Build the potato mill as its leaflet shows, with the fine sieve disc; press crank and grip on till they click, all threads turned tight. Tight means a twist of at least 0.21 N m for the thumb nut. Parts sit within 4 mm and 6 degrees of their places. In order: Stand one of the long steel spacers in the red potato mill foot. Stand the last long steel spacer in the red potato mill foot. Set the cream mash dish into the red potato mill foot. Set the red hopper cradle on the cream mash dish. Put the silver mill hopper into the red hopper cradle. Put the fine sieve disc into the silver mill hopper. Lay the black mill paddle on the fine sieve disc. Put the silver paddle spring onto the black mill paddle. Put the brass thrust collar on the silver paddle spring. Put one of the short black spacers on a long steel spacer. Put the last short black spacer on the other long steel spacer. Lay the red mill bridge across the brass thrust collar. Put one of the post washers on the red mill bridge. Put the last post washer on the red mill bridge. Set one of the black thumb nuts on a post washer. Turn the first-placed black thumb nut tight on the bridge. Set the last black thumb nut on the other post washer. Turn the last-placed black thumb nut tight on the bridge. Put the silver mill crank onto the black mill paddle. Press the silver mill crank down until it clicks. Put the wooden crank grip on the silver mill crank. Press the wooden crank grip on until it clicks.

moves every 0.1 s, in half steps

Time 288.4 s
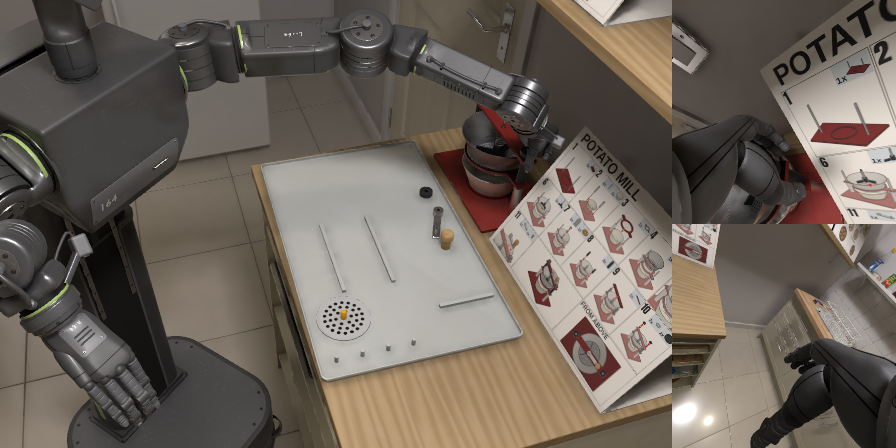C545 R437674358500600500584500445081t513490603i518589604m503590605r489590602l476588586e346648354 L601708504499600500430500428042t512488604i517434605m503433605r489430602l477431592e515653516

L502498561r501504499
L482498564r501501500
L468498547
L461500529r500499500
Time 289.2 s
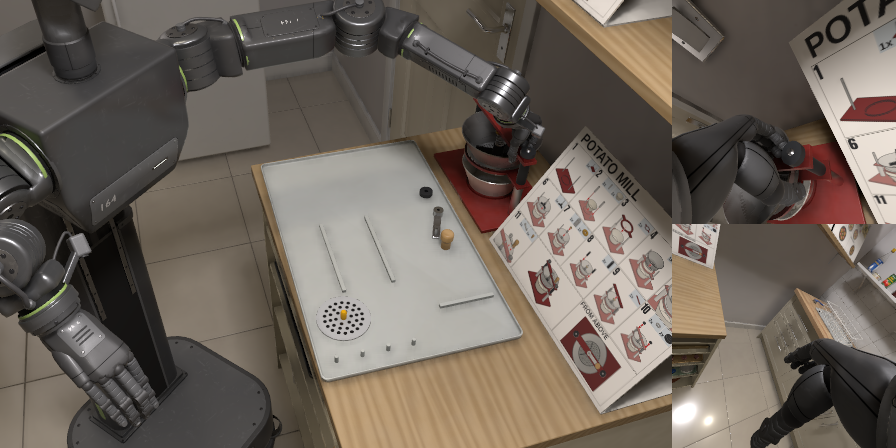C545 R437674359500600500584500445081t513490603i518589604m503590605r489590602l476588586e346648354 L594708510500600500430500428043t512488605i517431606m503434605r490433602l477431592e512650531

L539500449t501500500e519516410
L541500451
L532498490
L521498535r501504500
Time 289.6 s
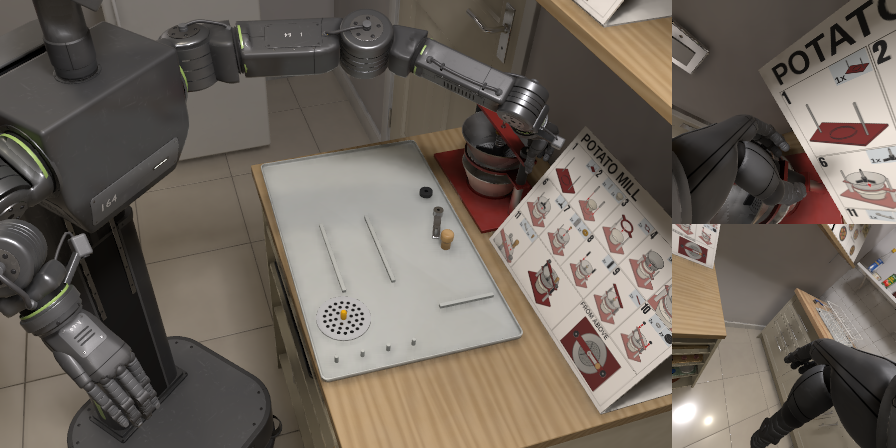C545 R437674358500600500584500445081t513490603i518589604m503590605r489590602l476588586e346648354 L601708503499600500430500428042t513488605i517434605m503433605r489430602l477431592e515653516

L502496561
L483498562r500501500
L468500549
L464500534
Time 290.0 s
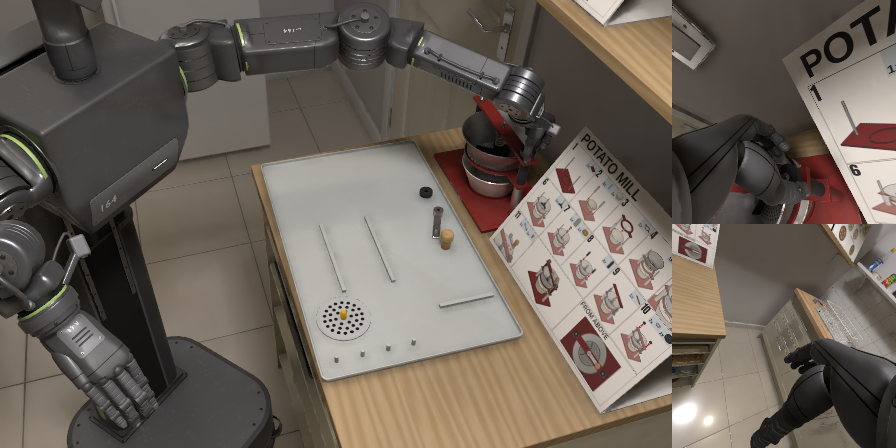C545 R437674358500600500583500445081t513490603i518589604m503590605r489590602l476588586e345648354 L601708512500600500430500429043t516489605i517434605m503434605r489433602l477431592e514652525

L471500521t493498500
L484498512t493496500
Lt497497500
Lt500499500
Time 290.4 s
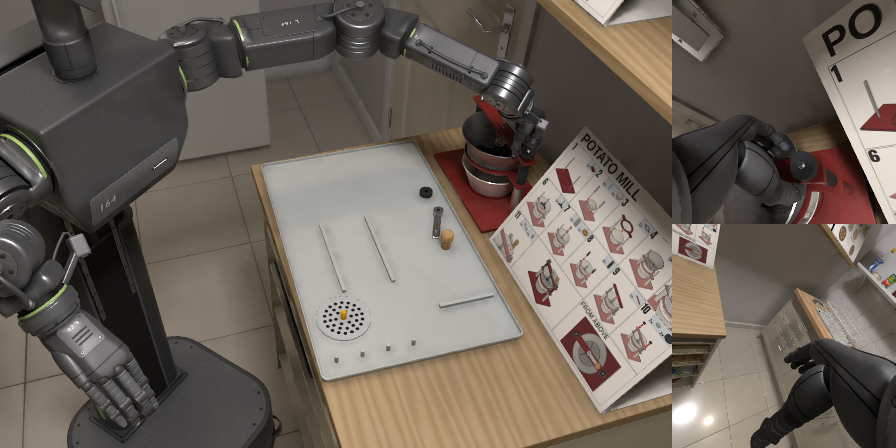C545 R437674358500600500584500445081t513490603i518589604m503590605r489590602l476588586e346648354 L597708516500600500430500428041t511487605i517434605m503434605r489433602l477431592e512651531

Lt501500500
hold
Lt501501500
L489492489
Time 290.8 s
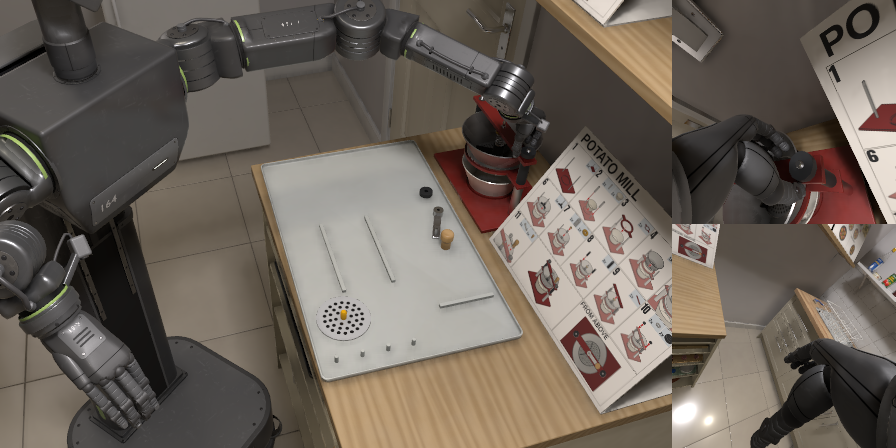C545 R437674358500600500584500445081t513490603i518589604m503590605r489590602l476588586e346648354 L597708516500600500430500428041t512488605i517434605m503434605r489433602l477431592e512651531

L474484468e497482503
L478482452
L506486450
L530494450
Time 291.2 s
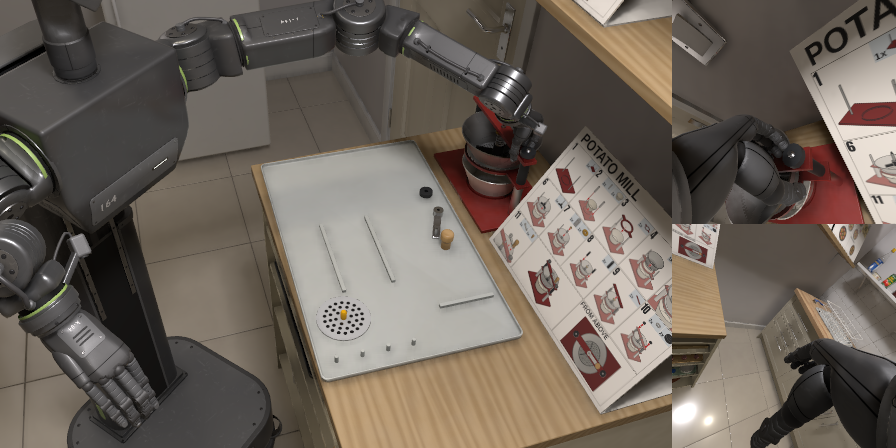C545 R437674359500600500584500445081t513490603i518589604m503590605r489590602l476588586e346648354 L595706509500600500430500428044t513488605i517430606m503434605r489433602l477431592e512649529

L540498447
L536500467
L529500514m501505499
L514500554m500501500
